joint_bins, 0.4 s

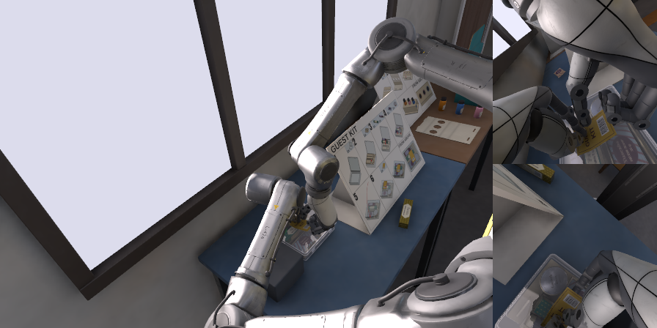R joints 105 29 -117 97 -73 44 71, 528 3 67, 60 11 -79, -79 -3 -61, 12, tips 15 32 134, 16 73 136, 7 46 80, -11 44 71. L joints 45 33 -48 111 62 -70 -6, 578 14 55, 0 0 -100, -26 97 0, 0, tips 19 -50 132, 27 -55 135, 5 -46 130, -11 -47 60. Torso joints 664. Base. Camera 86 486 780, 67 -45 -59, -64 -75 -15

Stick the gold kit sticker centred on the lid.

130 128 127 134 125 125 134 27 128 128 128 128 127 128 128 128 128 128 128 128 128 128 128 128 128 128 128 0 125 142 133 130 121 132 129 123 131 128 129 131 128 128 128 128
